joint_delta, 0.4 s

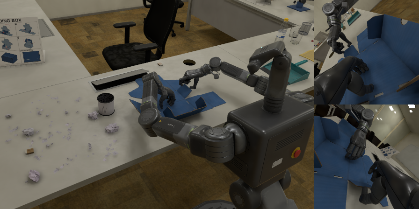R joints 77 29 -61 56 110 -56 -60, 671 -120 51, 13 31 -94, 37 87 34, 26, tips 16 19 106, 16 78 108, 6 44 74, -10 40 66, -22 39 59. L joints 78 17 -62 55 92 -74 -59, 614 49 17, 1 0 -100, -5 100 0, 45, tips 14 -17 124, 21 -76 125, 4 -77 125, -13 -78 122, -28 -79 109. Torso joints 180. Base. Camera -370 760 963, 66 -43 -61, -51 -86 6

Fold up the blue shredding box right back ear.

R484498516531505539518502t501497501i500501499m500500500r500500500l501500501 L490500498495498507494498t503497500i499498500m500500501r500500500l500500500 T499
